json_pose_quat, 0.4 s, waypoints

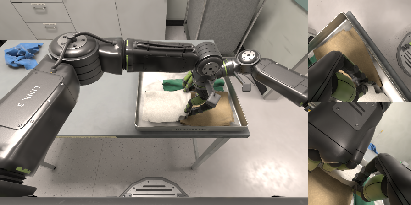R 485 -135 871, 1 47 -88, 0 88 47, 0, tips 16 36 125, 23 51 126, 8 50 125, -10 43 56, -22 42 51. L 378 -136 868, 0 45 -89, 0 89 45, 0, tips 15 -31 124, 24 -45 124, 6 -44 124, -10 -43 56, -22 -41 51. Base. Head 0 55. Camera 95 -3 1331, 57 0 -82, 0 -100 0
{"right": {"position": [0.485, -0.135, 0.871], "rotation": [0.006, 0.004, 0.970, 0.242], "gripper": 0.000, "thumb": [0.016, 0.036, 0.125], "index": [0.023, 0.051, 0.126], "middle": [0.008, 0.050, 0.125], "ring": [-0.010, 0.043, 0.056], "little": [-0.022, 0.042, 0.051]}, "left": {"position": [0.378, -0.136, 0.868], "rotation": [0.001, -0.001, -0.972, -0.234], "gripper": 0.000, "thumb": [0.015, -0.031, 0.124], "index": [0.024, -0.045, 0.124], "middle": [0.006, -0.044, 0.124], "ring": [-0.010, -0.043, 0.056], "little": [-0.022, -0.041, 0.051]}, "base": [0.000, 0.000, 0.000], "head": [0.000, 0.960]}

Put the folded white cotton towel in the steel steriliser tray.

{"right": {"position": [0.485, -0.137, 0.867], "rotation": [0.006, 0.004, 0.969, 0.247], "thumb": [0.018, 0.067, 0.111], "index": [0.019, 0.034, 0.118], "middle": [0.004, 0.038, 0.118], "ring": [-0.010, 0.043, 0.055]}, "left": {"position": [0.377, -0.140, 0.865], "rotation": [0.000, 0.000, -0.972, -0.236], "thumb": [0.018, -0.058, 0.114], "index": [0.019, -0.034, 0.119], "middle": [0.004, -0.034, 0.117], "ring": [-0.011, -0.043, 0.056], "little": [-0.021, -0.041, 0.051]}}
